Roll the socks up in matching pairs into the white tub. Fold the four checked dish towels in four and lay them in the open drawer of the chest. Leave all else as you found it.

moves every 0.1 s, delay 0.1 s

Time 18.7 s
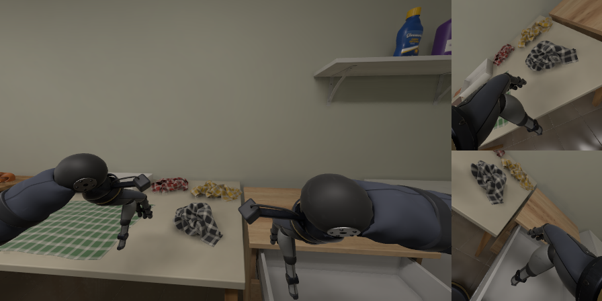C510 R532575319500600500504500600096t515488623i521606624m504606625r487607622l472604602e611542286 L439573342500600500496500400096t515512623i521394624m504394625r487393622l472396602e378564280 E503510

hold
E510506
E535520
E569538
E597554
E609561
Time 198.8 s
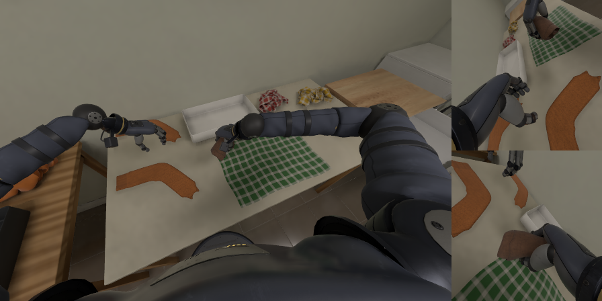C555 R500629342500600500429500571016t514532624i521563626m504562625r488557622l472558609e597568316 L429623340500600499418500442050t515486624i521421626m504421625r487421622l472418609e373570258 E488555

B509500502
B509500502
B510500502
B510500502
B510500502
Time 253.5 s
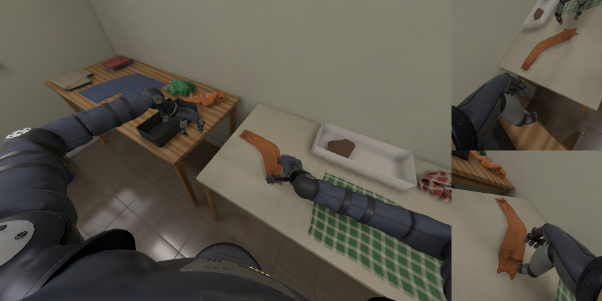C552 R563647334502597526510474596050t515514625i521579625m504579625r487579622l472581610e625591252 L465625372500600500410500457050t515486625i521421625m504421625r487420622l473418609e391569303 E512552

R505500497500501500500 L507499502500501500500
R504500498 L505500501
R504500499499501500500 L505500501500501500500
R503500499
R501500499500501500500 L502500500
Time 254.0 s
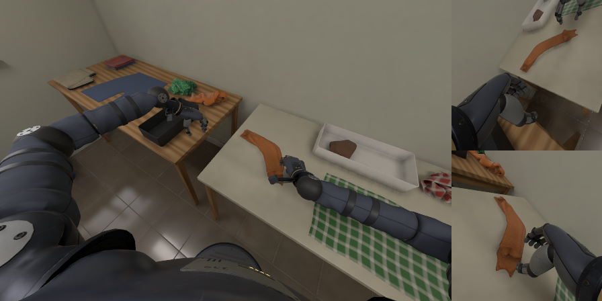C552 R565647333503597525512475596050t515514625i521579625m504579625r487579622l472581610e626589251 L468625373500600499409500459050t515486625i521421625m504421625r487420622l473418609e394570305 E512552

R500500499
hold
hold
hold
E490502
E466505
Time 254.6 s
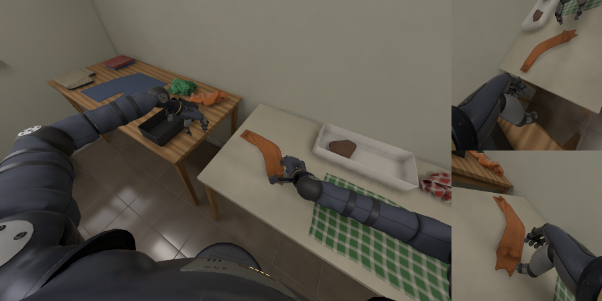C552 R565647333503597525512474596050t515514625i521579625m504579625r487579622l472581610e626590251 L468625373500600499409500459050t515486625i521421625m504421625r487420622l473418609e394570305 E512552

E439509
E425511
E433510
hold
hold
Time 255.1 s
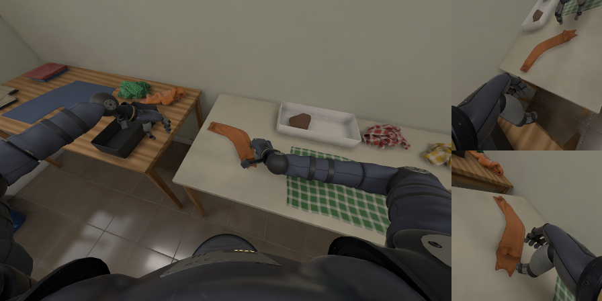C555 R531646348495597525483474595050t515514625i521579625m504579625r487579622l472581610e614589288 L427624357501600500425500434050t515486625i521421625m504421625r487420622l473418609e376569270 E494555

hold
hold
hold
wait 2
R498504502498498499500t500502500i500499500r500497500l500497500
R496507504496497499500t501510499i500495500m500498500r500495500l500495500
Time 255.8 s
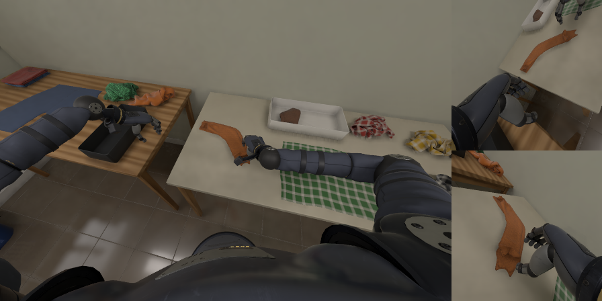C555 R526646349494597525479475594050t515514625i521579625m504579625r487579622l472581610e611588293 L421624354501600500428500431050t515486625i521421625m504421625r487420622l473418609e375569265 E492555

R495510505494496498500t500504500i500497500m500497500r500496500l500499500
R495512505493495498500t500508500i500492500m500492500r500494500l500494500
R496513504492495498500t499503500i500495500m500490500r500494500l500492500
R497515503492495498500t500504500i500495500m500496500r500494500
R499516502494497499500t500504500i500495500m500496500r500496500
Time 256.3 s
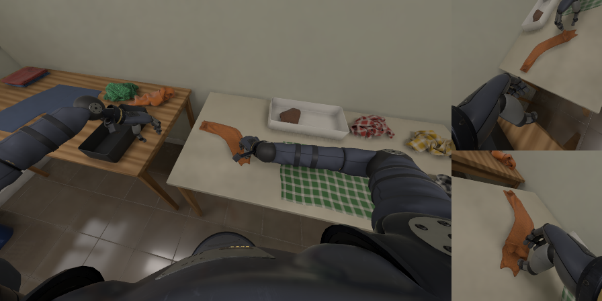C555 R524652351497599512470488595033t515523624i521571625m504570625r487571622l472572610e608588296 L421624354501600500428500431050t515486625i521421625m504421625r487420622l473418609e375569265 E492555

R500517501496499499500t500504499i500498499m500499500
R500516500497500499500t501516496i500491498m500495499
R500514500498500499500t500504499i500498500m500499500
R500512500498500499500t501513497i500493499m500497499r500496500l500496500
R500510500t500496502i500502501m500500501
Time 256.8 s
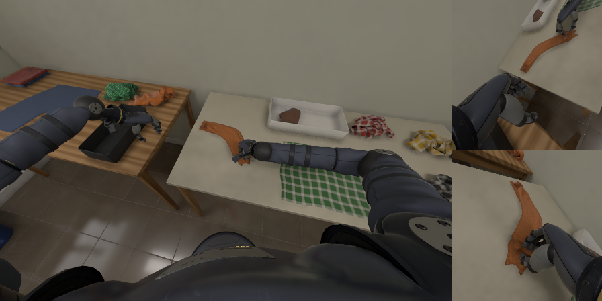C555 R524661352499600505468495595017t516534622i521565625m504567625r487568622l472570610e605590297 L421624354501600500428500431050t515486625i521421625m504421625r487420622l473418609e375569265 E492555

Rt499493502i500503501r500500499l500500499
R500502500m500501501
Rr500503500l500503500
Rt500498500
Rm500501500
Ri500502500
R500501500
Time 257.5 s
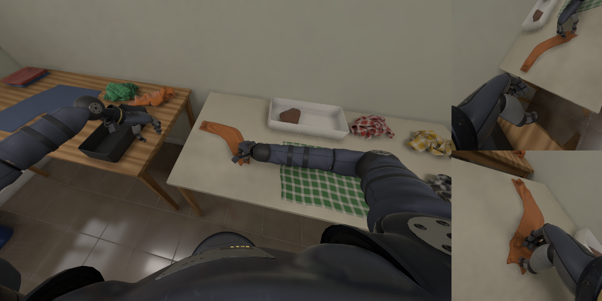C555 R524663352499600504468496595025t515527624i521567625m504567625r487568622l472570609e604591297 L421624354501600500428500431050t515486625i521421625m504421625r487420622l473418609e375569265 E492555

hold
R500501500
R500501497
R499501493499501500500
R499501490i501500500
R499502489500501500500i500499500
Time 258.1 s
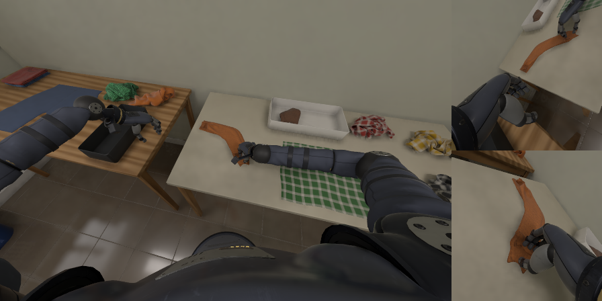C555 R523663350499600504469496595026t515527624i521568625m504568625r487568622l472570609e604591297 L421624354501600500428500431050t515486625i521421625m504421625r487420622l473418609e375569265 E492555

R499502488500501500500m500499500
R498501488
R498502487499501500500
R499502487499502500500
R499502486
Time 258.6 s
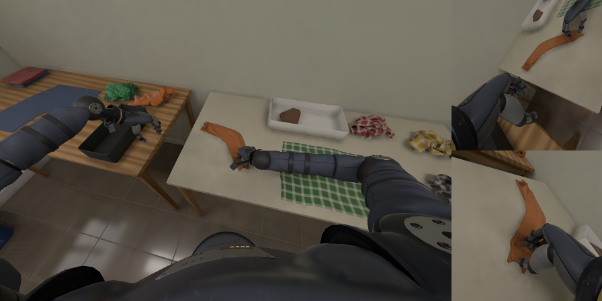C555 R522663343498600504471496596025t515527624i521567625m504567625r487568622l472570609e605593295 L421624354501600500428500431050t515486625i521421625m504421625r487420622l473418609e375569265 E492555

R499502484500502499500
R499502483
R498502483499502500500
R499502482
R499502481499502500500i500499501m500499501
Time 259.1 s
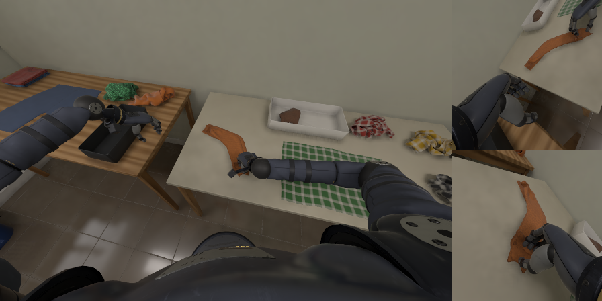C555 R522663335499600504474496597025t515527624i521567625m504567625r487568622l472570609e606596292 L421624354501600500428500431050t515486625i521421625m504421625r487420622l473418609e375569265 E492555

R499503480
R498502480499502500500
R499503479m500499500
R498503479499502500500i500499499
R499502479
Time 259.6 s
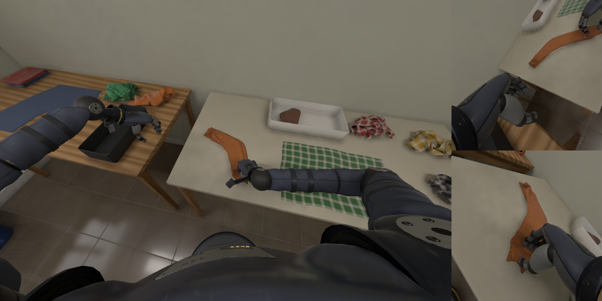C555 R521663325499600504477496597025t515527624i521567626m504567626r487568622l472570609e606599289 L421624354501600500428500431050t515486625i521421625m504421625r487420622l473418609e375569265 E492555

R499502479499502499500
R499502480
R499502480499501500500i501500500
R499502480499502500500i501501500
R499502482m500501500
